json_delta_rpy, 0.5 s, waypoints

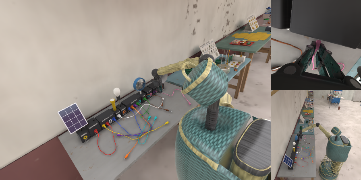R 815 -506 56, -1 -14 -99, 0 -99 14, 12. Base. Camera -153 532 976, 68 -51 -52, -66 -74 -14

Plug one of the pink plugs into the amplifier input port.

{"arm": {"position": {"x": 3.8, "y": 3.8, "z": 0.8}, "rotation": {"roll": -0.2, "pitch": -0.7, "yaw": -0.3}, "grip": 0.00}}
